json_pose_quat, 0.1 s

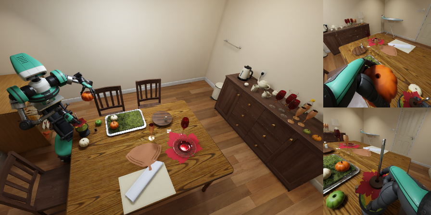R 513 24 189, 32 44 -84, 93 -32 19, 60, tips 15 -5 124, 16 96 126, 6 45 63, -10 43 56, -22 42 51. L 520 217 431, 27 -46 -84, -86 -51 1, 96, tips 15 19 119, 21 -108 123, 4 -108 125, -13 -105 122, -27 -100 105. Base. Camera 1799 -390 1414, -38 63 -68, 83 55 5
{"right": {"position": [0.513, 0.024, 0.189], "rotation": [0.082, -0.764, -0.578, -0.274], "gripper": 0.060, "thumb": [0.015, -0.005, 0.124], "index": [0.016, 0.096, 0.126], "middle": [0.006, 0.045, 0.063], "ring": [-0.010, 0.043, 0.056], "little": [-0.022, 0.042, 0.051]}, "left": {"position": [0.520, 0.217, 0.431], "rotation": [0.140, 0.836, -0.473, 0.242], "gripper": 0.096, "thumb": [0.015, 0.019, 0.119], "index": [0.021, -0.108, 0.123], "middle": [0.004, -0.108, 0.125], "ring": [-0.013, -0.105, 0.122], "little": [-0.027, -0.100, 0.105]}, "base": [0.000, 0.000, 0.000]}

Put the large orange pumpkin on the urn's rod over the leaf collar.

{"right": {"position": [0.513, 0.023, 0.152], "rotation": [0.082, -0.764, -0.578, -0.275], "gripper": 0.046, "thumb": [0.015, 0.004, 0.126], "index": [0.015, 0.087, 0.127]}, "left": {"thumb": [0.014, 0.010, 0.121], "index": [0.020, -0.102, 0.125], "middle": [0.005, -0.101, 0.126], "ring": [-0.012, -0.100, 0.123], "little": [-0.028, -0.101, 0.104]}}
